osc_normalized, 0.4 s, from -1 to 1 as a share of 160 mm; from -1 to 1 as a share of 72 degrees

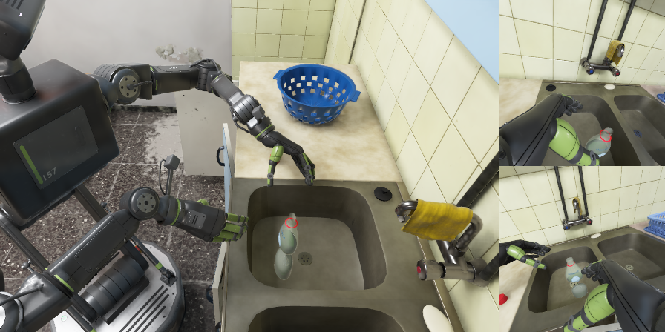R 442 159 141, -6 72 -70, 100 9 0, 95, tips 15 -8 124, 22 102 125, 4 102 126, -13 102 122, -27 98 106. L 520 336 148, 47 -56 -68, -76 -65 0, 90, tips 15 5 124, 21 -99 126, 4 -100 126, -12 -99 122, -28 -100 105. Camera 774 -253 837, -38 59 -71, 82 57 3

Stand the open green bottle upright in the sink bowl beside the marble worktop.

done
